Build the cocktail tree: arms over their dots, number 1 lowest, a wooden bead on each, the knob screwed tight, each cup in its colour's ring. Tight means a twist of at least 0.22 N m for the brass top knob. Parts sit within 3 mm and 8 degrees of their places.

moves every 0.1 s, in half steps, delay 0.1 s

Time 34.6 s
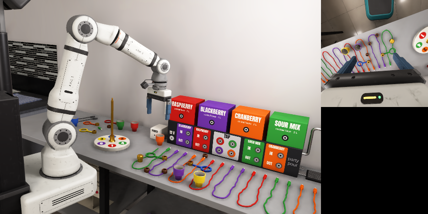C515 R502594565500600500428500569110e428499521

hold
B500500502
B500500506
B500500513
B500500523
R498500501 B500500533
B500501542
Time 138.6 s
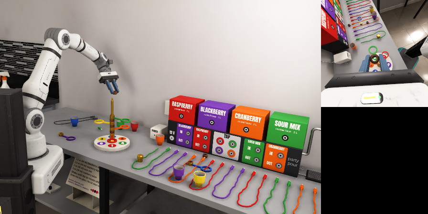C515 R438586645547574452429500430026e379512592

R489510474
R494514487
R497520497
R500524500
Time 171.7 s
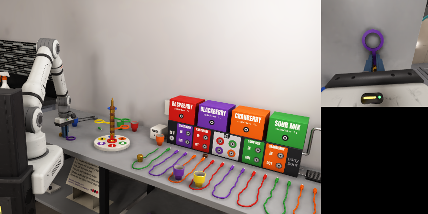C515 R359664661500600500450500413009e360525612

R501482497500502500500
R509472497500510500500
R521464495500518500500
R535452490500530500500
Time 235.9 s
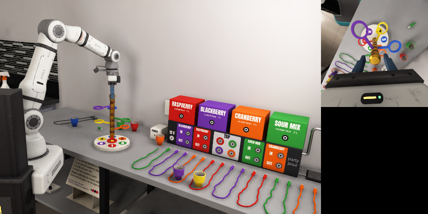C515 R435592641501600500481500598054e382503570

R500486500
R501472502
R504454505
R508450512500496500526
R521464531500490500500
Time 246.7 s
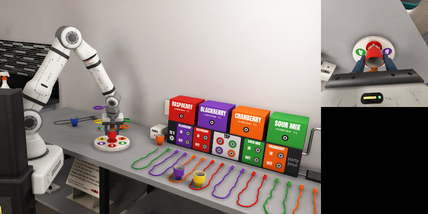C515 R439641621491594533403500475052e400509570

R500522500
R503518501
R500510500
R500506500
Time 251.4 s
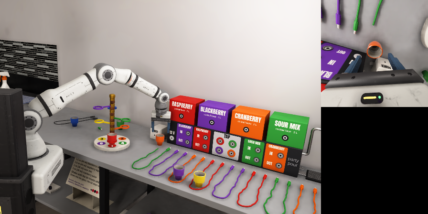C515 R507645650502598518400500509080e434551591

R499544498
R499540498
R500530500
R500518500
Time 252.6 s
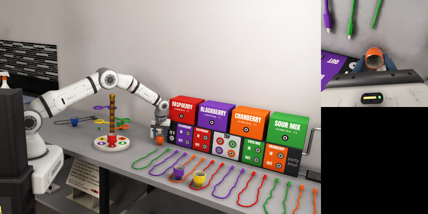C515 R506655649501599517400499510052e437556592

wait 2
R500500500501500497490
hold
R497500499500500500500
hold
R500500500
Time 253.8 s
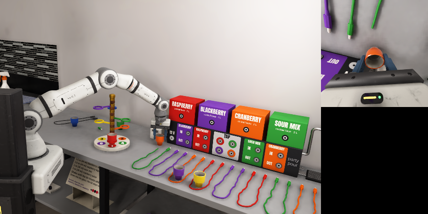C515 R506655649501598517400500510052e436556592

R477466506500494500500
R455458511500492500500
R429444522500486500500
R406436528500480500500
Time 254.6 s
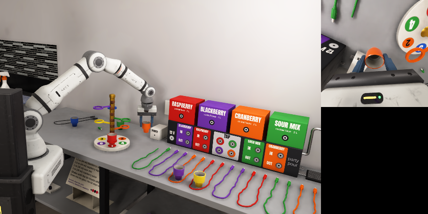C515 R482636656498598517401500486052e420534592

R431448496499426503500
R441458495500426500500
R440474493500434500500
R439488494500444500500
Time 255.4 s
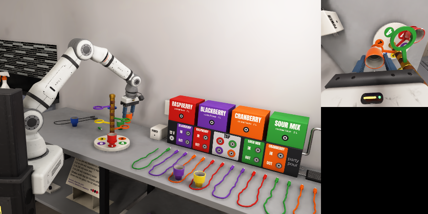C515 R455625655486599510441500419052e407522590

R489508499
R494506500
hold
hold
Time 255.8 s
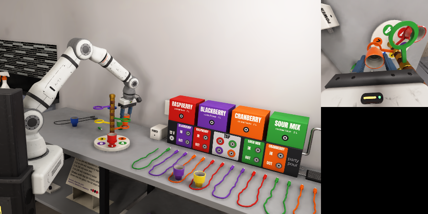C515 R452627656485598510442500418052e406522591

hold
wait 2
R498506501
R497514503
R497522503
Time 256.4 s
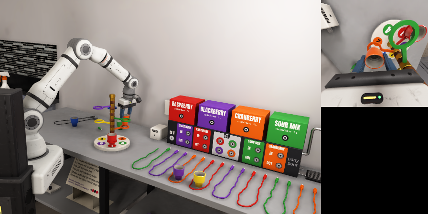C515 R452628656485598510442500418052e406522591

R498526501
R500528500
R502526499
R500520500
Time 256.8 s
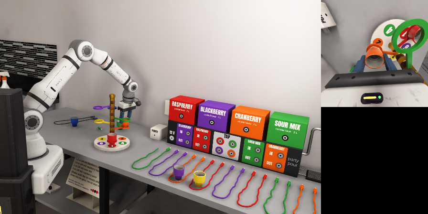C515 R451633656485598510442500418052e407524592

R500516500
R500510500
R500506500
R500502500
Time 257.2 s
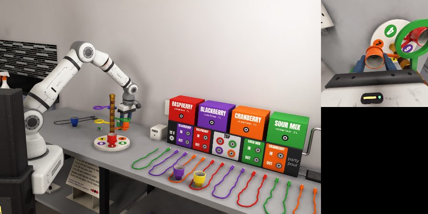C515 R451636656485598510442500418052e408526593

hold
hold
R499500498499500498516
hold
hold
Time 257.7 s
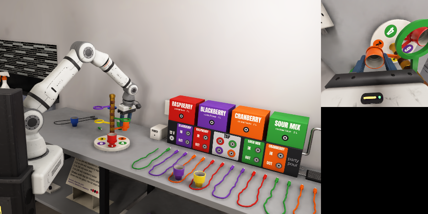C515 R451637656486598510442500418052e408526594

hold
hold
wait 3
R502488499
R506472498
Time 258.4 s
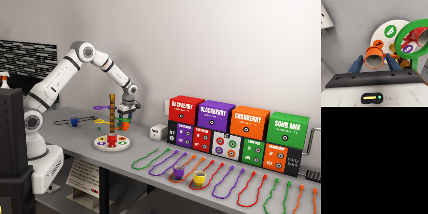C515 R451637656486599510442500418068e408525594

R509444495
R513422487500500500512
R523400475500502500500
R535392460
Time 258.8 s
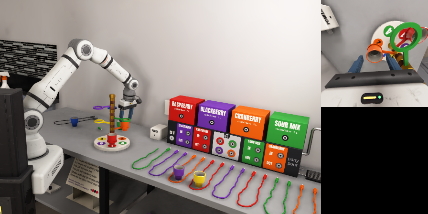C515 R453627655486599510442500418068e406522590

R547408441499504498500
R557440425497504497500
R565480408496506495500
R572512397494508496500
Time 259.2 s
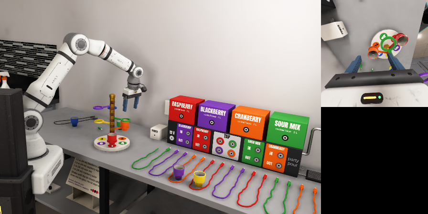C515 R462609644488599510440500420080e405516581

R576532389494506494500
R578536390493504492500
R581536392492500490500
R584532393492498490500
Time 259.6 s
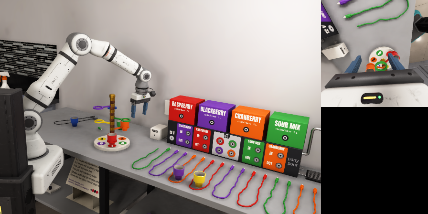C515 R477613623492599507437500422080e410516573

R585530392490496489500
R587526391489494487500
R590524393489492487500
R590524393491492486500
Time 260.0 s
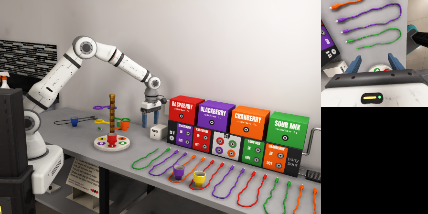C515 R494619601499600501439500421080e418519567

R592522394491492486500
R591520395490490484500
R591520395488490485500
R593520396488490485500
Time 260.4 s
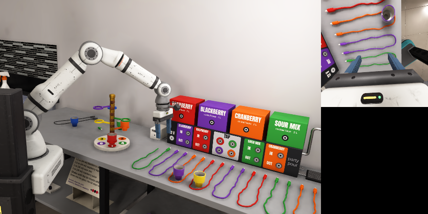C515 R512624580508600495444500417080e427524560

R593522396490490484500
R593524396490490484500
R592528398490490484500
R591534401492490484500
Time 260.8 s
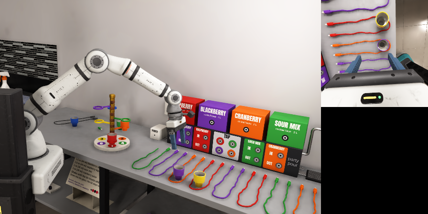C515 R531628558519598489450500414080e436532552

R584540412493490486500
R571540425494492487500
R552538448495494491500
R534534469498496494500
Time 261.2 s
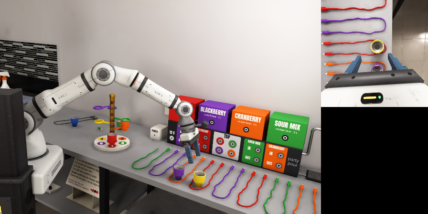C515 R547636540528595486455500411080e445544544

R518526485499498496500
R508518493
R504510499
R502506499
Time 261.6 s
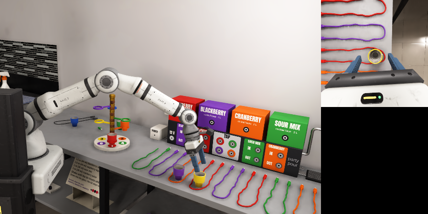C515 R552642535531594485457500410080e448550542

R502504499
hold
hold
hold
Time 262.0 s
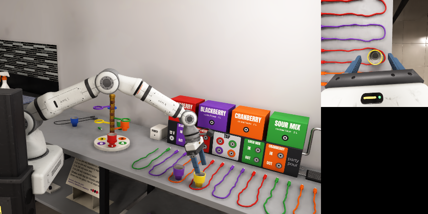C515 R553643535531594485457500410080e449550542

hold
R499508503
R498518501500500500486
R496532501
R498540501
R498540501500498500500
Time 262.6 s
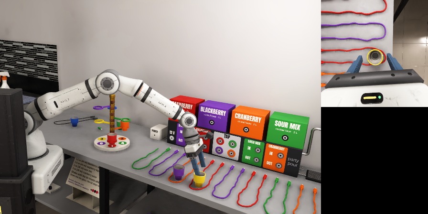C515 R552646535531594485457500410068e449552542

R500536500
R500526500
R500518500
R500512500
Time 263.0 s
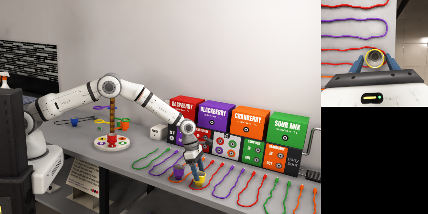C515 R552653535531594486458500409066e451555542

R500508500
hold
hold
R500498500500500500481
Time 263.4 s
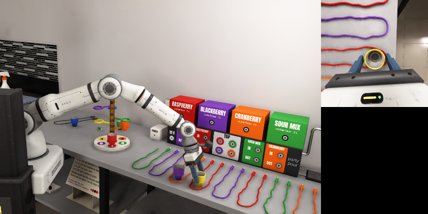C515 R552655535531594485458500409066e452556542

hold
hold
hold
hold
hold
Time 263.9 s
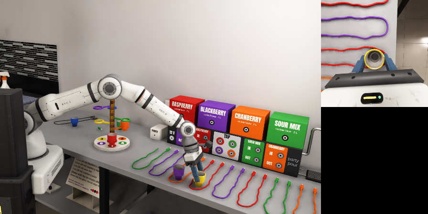C515 R552655535531594486458500409053e452556542

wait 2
R500488500500500500490
R496470501
R488442502
R472420505
R450400509
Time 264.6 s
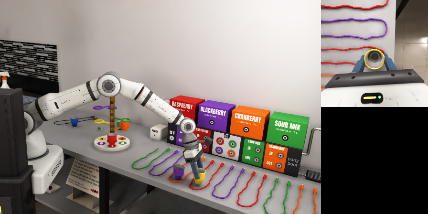C515 R551650536531594486458500409053e450552542

R426392513500498500500
R408394517
R398402518500498500500
R390412519501498502500
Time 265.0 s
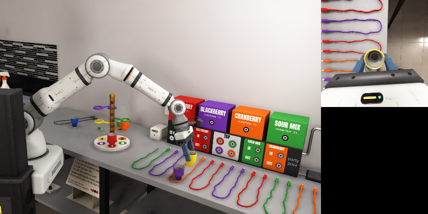C515 R538629538532594486459500409053e436532543

R386416520501496502500
R383422522
R381426524501496502500
R381430529
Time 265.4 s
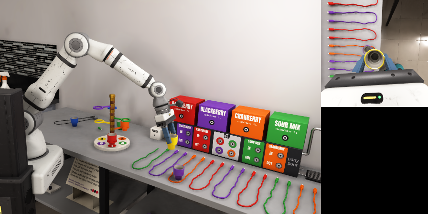C515 R516612542532594487461501408053e415513545

R380430533501496502500
R378434540
R380436544499496503500
R382440549499496503500
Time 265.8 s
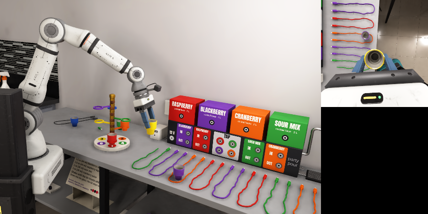C515 R492598548533594488463501407053e390501545

R381442554501496502500
R380444558501496502500
R381446560501494502500
R385450565
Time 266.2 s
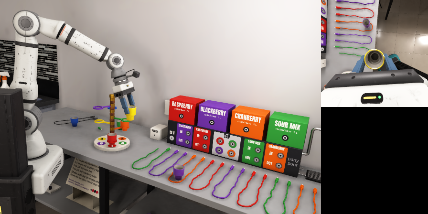C515 R468586558533594488465500406053e365496543

R386452569501496502500
R386452573501494502500
R386454575
R387458577501494502500
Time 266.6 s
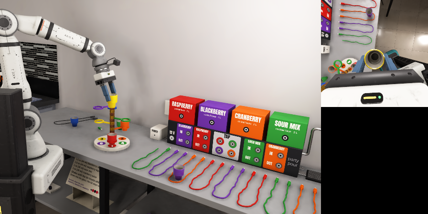C515 R445576572533594489469500405053e347497535

R390460578
R391464582501494502500
R390468587
R392476592501496502500
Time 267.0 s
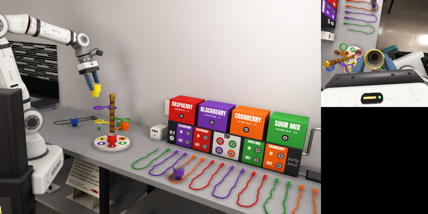C515 R423568587534594490472500404053e343499523

R396484597
R403502604
R413522609
R434550610501504502500
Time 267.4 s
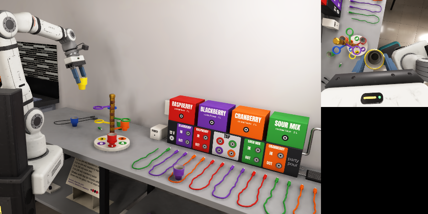C515 R402565605534594491474500403053e353498523

R460576605501508502500
R492598594503510501500
R517614579503510501500
R534620567503512501500
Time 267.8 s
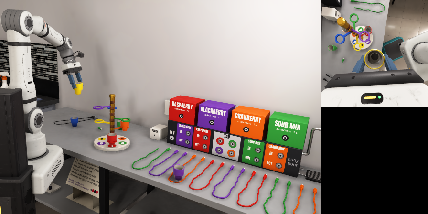C515 R393578625533594489470500405053e360496543

R540622560500512500500
R541616558500512500500
R537606553500510500500
R531584540502508499500
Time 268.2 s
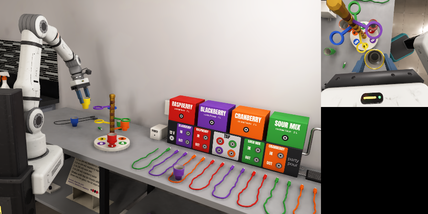C515 R400602638532594486462499407053e365500567

R521562531502506499500
R513538519
R509524514
R506512506500502500500
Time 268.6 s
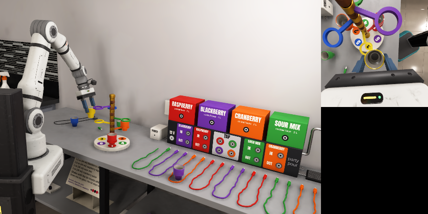C515 R404616644531594486458500409053e369504580

R504506505
hold
hold
hold
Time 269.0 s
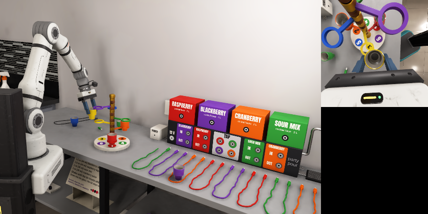C515 R405617645531594485457500410053e370505582

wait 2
R510500503
R519502506
R536504511
R543506513
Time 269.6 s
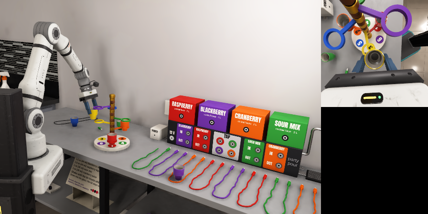C515 R408618646531594485457500410053e371506583

R540508512
R529510509
R515514506
R505522502
